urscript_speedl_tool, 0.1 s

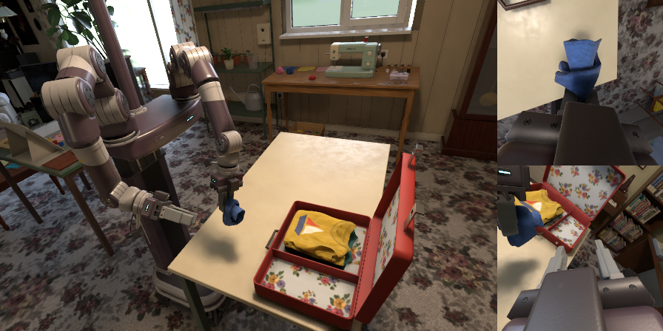R -221 515 559, 92 34 -20, 6 -61 -79, 50. L -144 596 691, -18 97 -18, -75 -26 -61, 13. Base. Camera 770, -6 54 84, 99 11 0

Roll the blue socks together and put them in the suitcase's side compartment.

speedl(in_tool([-0.021, 0.067, -0.025, -0.09, -0.19, 0.65]), a=5) # right
rq_move(118) # right
speedl(in_tool([0.017, 0.067, 0.020, 0.03, 0.10, -0.40]), a=5) # left
rq_move(226) # left
set_base([0.000, 0.000, 0.00])
